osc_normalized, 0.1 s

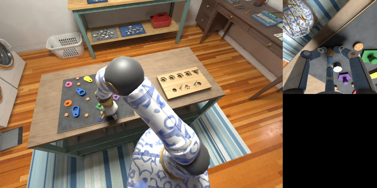R 268 381 26, 0 1 -100, 75 66 1, 21, tips 0 -18 147, 17 10 147, -16 9 148. Base. Camera -20 159 774, 53 6 -85, 12 -99 0

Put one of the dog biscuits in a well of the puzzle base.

[0.000, 0.000, 0.000, 0.000, 0.000, 0.000, 0.93, 0.000, 0.018, -0.008, -0.023, -0.013, -0.011, 0.023, -0.013, -0.014, 0.000, 0.000, 0.000]
